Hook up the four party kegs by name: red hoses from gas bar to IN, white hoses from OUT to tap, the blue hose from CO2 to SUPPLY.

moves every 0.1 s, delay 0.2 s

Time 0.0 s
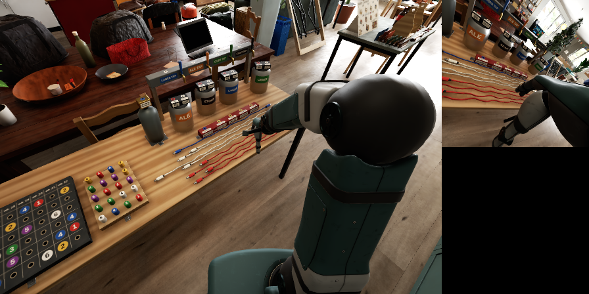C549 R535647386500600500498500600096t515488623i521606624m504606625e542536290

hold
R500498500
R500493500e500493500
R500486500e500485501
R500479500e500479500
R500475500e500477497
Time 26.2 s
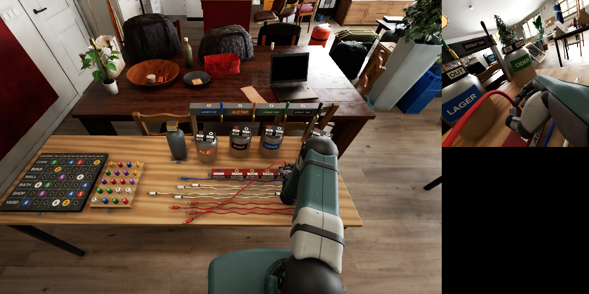C549 R585719404469542585594500534000t518536606i521553608m506543573e571612340

R500504499t503524484m500500497
R500507499t502521487i504480486m500500497
R499510500t503523485i505478484m500500497
R499515500m500500497
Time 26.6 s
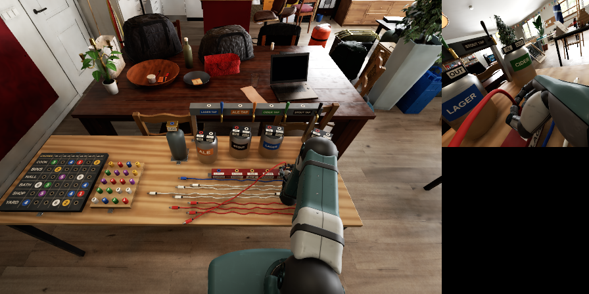C549 R585719404469541586594500534000t519538604i520553606m506543569e571613340

R498520500m500500497
R498519498499500501500i505479485m500500497
R499515497m500500497
R499511496m500501498
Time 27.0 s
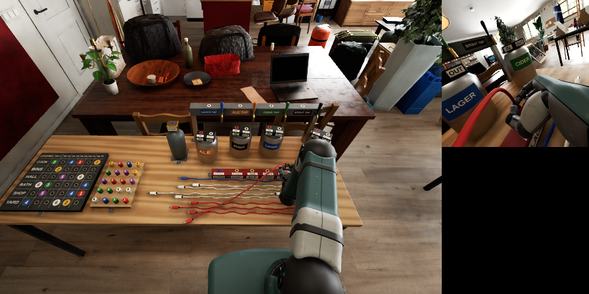C549 R585721406469541586594499534000t519537604i520552605m506543565e572616341

R499506497
R499505498
R499505498
Rm500501499
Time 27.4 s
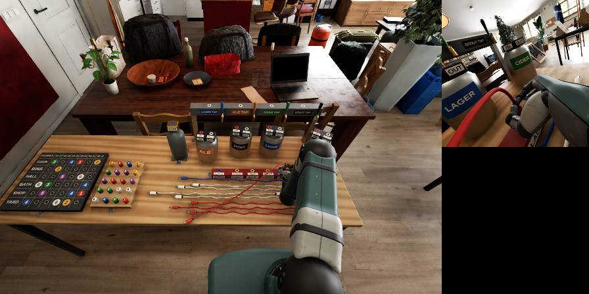C549 R585721405469542585594499534000t519537604i519552606m506544563e572614340

hold
hold
R500502499
R501499499t502519489i504483488m500500502
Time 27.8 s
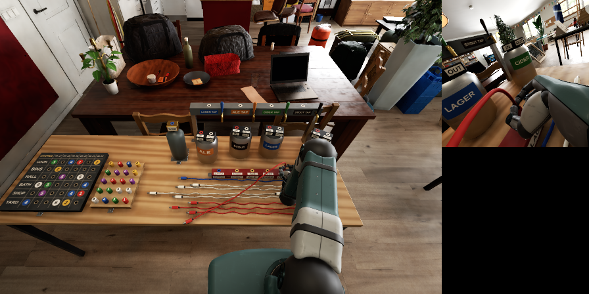C549 R585721405469542586594500534000t519537604i519552606m506545562e572614340

R503497493500501500500t500506497i501497497m500499505
R504495485500502500500t499494501i499512500m500499507
R503487472499502499500t499491502i498515500m500499508
R499478460497501497500t499489502i498515501
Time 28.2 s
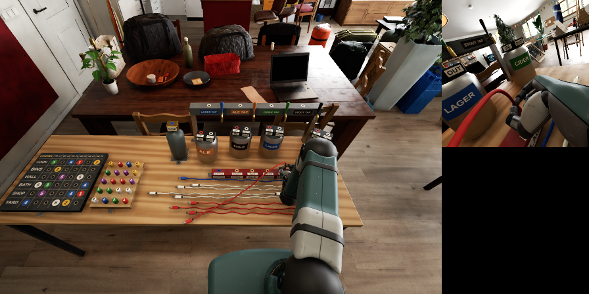C550 R586720403470542586594500533000t518535606i519553608m506544566e572612339

R491472458494499495500t499493501i498507501m500500505
R483470459492497494500t500498499i500502500m500500503
R472474462491494494500i500499500
R462481465491491493500
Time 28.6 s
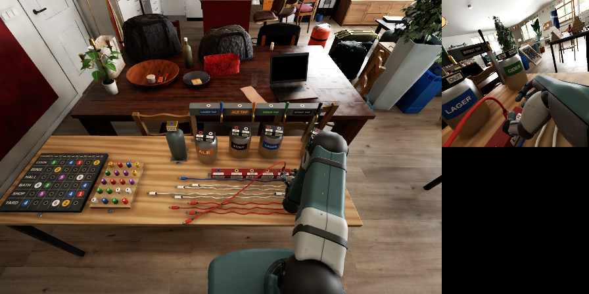C549 R583710385473550582594497534015t517526607i517568608m506544574e574599337

R454491472491487493500
R449499478492485493500
R447504481493484493500
R447505482493483493500
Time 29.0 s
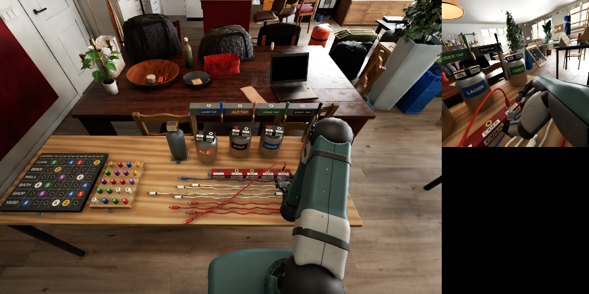C549 R569705374467562572588493546014t518526606i517568607m506544574e565590338

R448505483493483494500
R449505483494483494500
R450505483494482494500
R452505484495482493500
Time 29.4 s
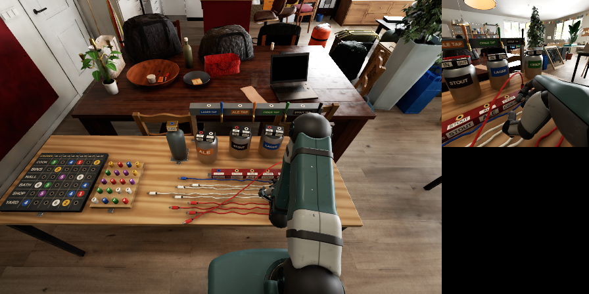C549 R548707365459572556574491567014t518526606i517568607m506544574e552590340

R453504485495482493500
R454505485496482494500
R455505485496482494500
R455504486496482494500
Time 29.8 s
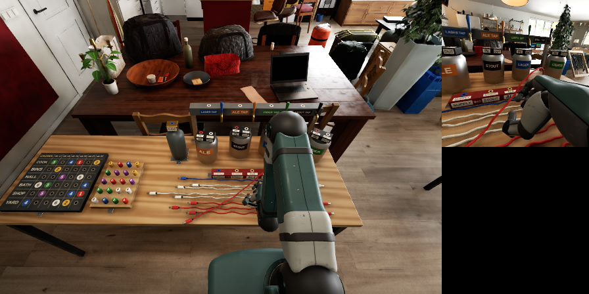C549 R526710357454581537551489585014t518526606i517568607m506544574e536589340

R456503486497482494500
R456504486497482493500
R457505485497482493500
R457504486498482494500
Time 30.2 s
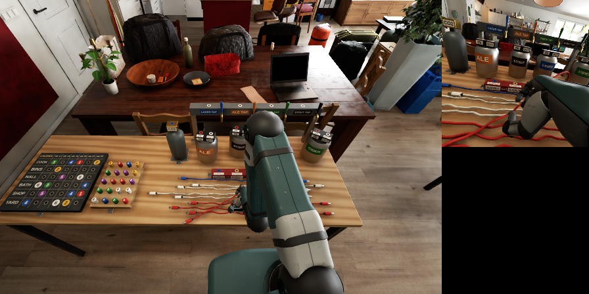C549 R509712351455586521526490596014t518526606i517568607m506544574e521587337

R457504485498482494500
R457504485498482493500
R457504485499481493500
R456504485499482493500
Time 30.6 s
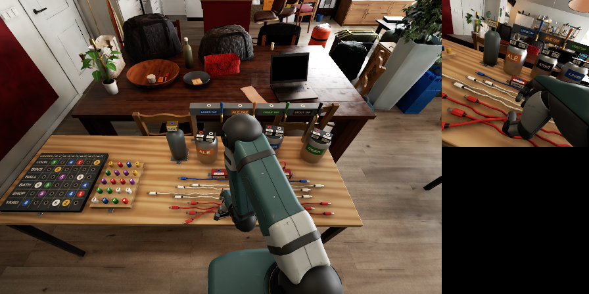C549 R494714345459591509503491600014t518526606i517568607m506544574e507584330

R456504485499482494500
R456505484499482494500
R459511485500483494500
R464518486500486495500
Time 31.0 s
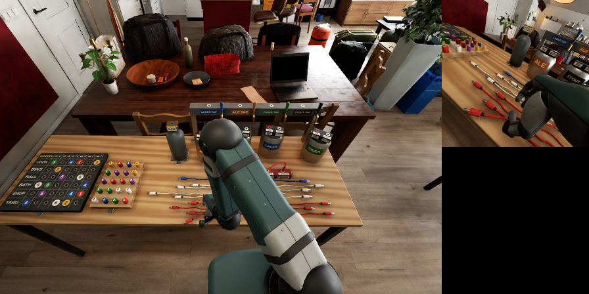C549 R476716339467594498476493597014t518526606i517568607m506544574e495582322

R475525490500490497500
R485528494500494498500
R493525497
R497518499
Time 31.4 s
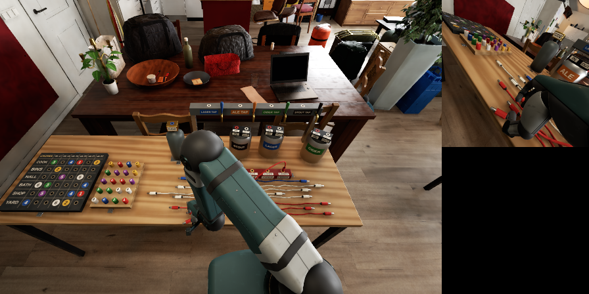C549 R464724334474596493458495591014t518526606i517568607m506544574e487589319

R500510500
R500504500
hold
hold
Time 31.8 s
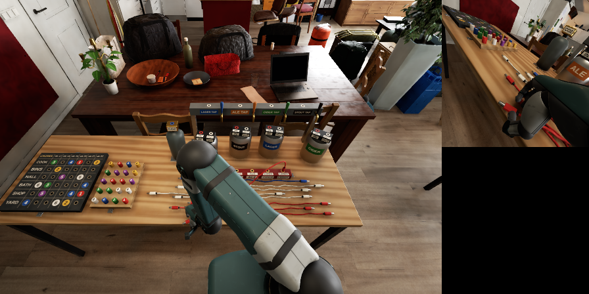C549 R463731333475596492457496590014t518526606i517568607m506544574e485595319

hold
R500507502t499502500i500498500
R499515504t500508497i501493497m500500498
R499517504t500504499i501496499m500500499
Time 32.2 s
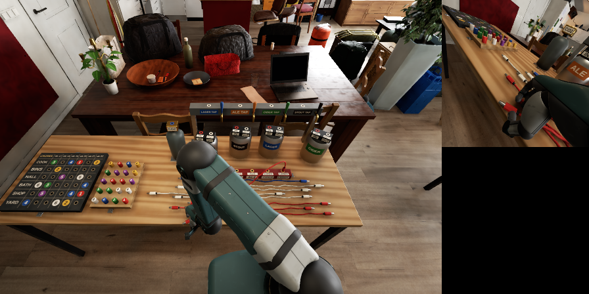C549 R463732334475596493457496590014t517526606i517567608m506544574e485596320

R499514502t501509497i501492497m500500497
R500508501t500497502i499503502m500500501
Ri499504502
Rt500494502i499506502m500500503
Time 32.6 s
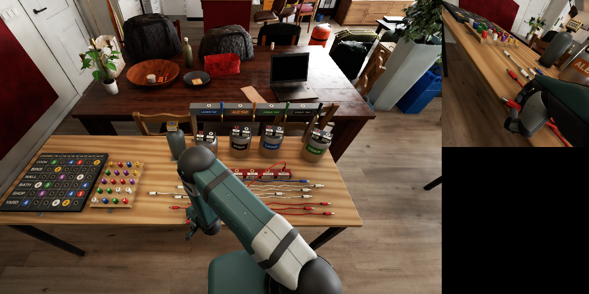C549 R462737335475596493457495590006t518532605i518562606m506543572e485601321

R500502500499501500500t500497501i499504501
Rt500499500
hold
R499502499t500502500i500500501
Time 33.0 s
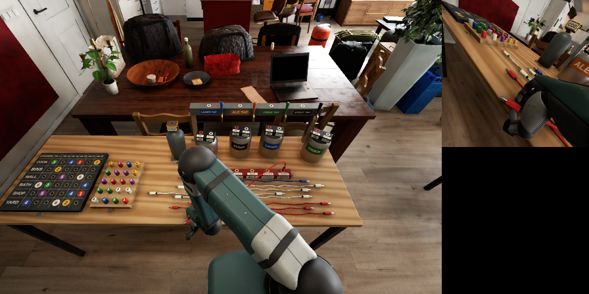C549 R462737335474596493458495590012t517528607i517566607m506543575e485601321

Rt500505500i500496501
Ri500495500
Ri501495500
Rt500502500i501494500
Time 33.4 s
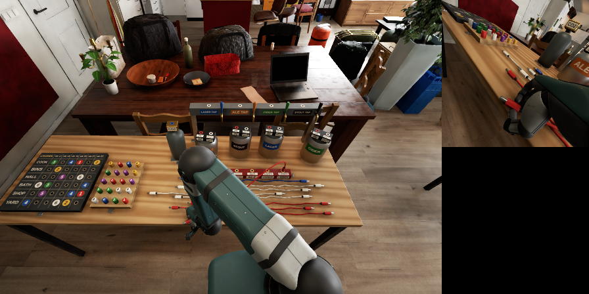C549 R462737335474596493458495590006t518532607i518562608m506543575e485601321

Rt500501500i501495500
Rt501504497i501494496m500500499
Rt502514491i503486490m500500497
Rt503523485i505480484
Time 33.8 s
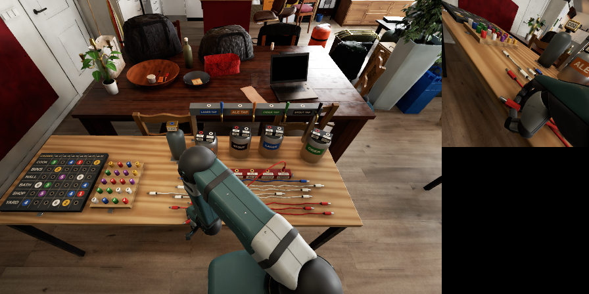C549 R462737335474596493458495590004t518532607i519559608m506543574e485601321

R499499498i505480486m500500497
R499494498t503523486i505478486m500500497
R499489499t503522487m500500497
R499486499t502519490i504481489m500500497
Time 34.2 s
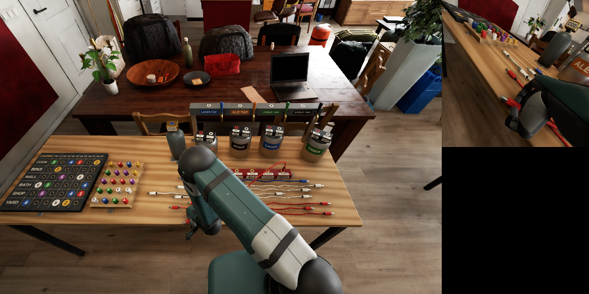C549 R462736335474596493458496591001t518535605i518558607m506543570e485600321

R500489499t501515492i503484491m500500497
Rt501511494i502488493m500500497
R500499500t501510495i502489494m500500497
Rm500500497
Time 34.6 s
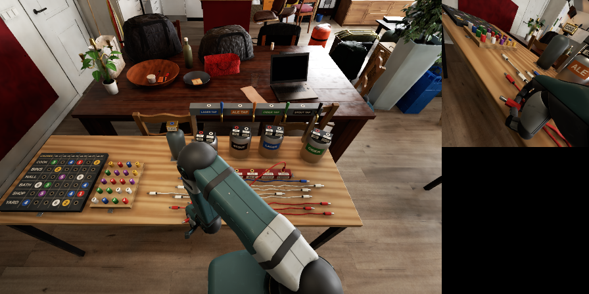C549 R462733335474596493458496591001t518534606i518558607m506543567e485596320

hold
hold
R500492500501498499500m500501499
R500482500503496499500
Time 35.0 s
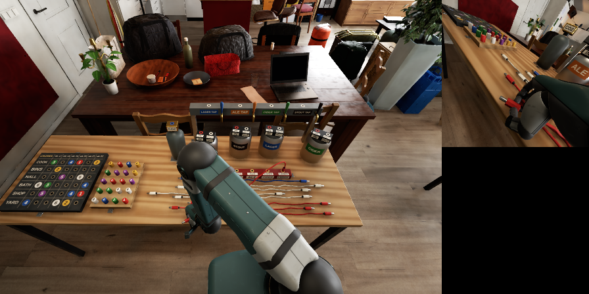C549 R462732335475596493458496590002t518534606i519558608m506543564e485596320

R501467500506493498500
R502454500509491497500
R507447504511491496500
R515448509512492495500t502513493i502486492m500501499
